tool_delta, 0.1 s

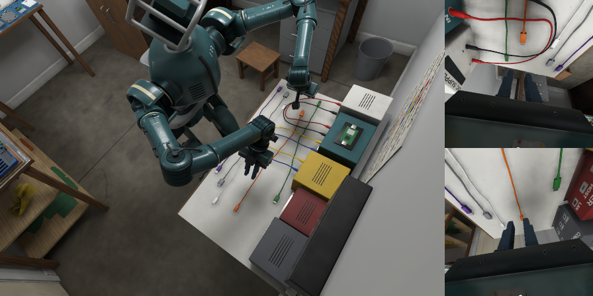R -31 869 368, -26 89 -38, 82 0 -57, 19. L 215 853 706, 28 89 37, -81 1 59, 24. Base. Camera 982, -14 86 48, 99 15 0

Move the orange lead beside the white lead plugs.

R500500500500500500500 L500500500500500500500 B499474501
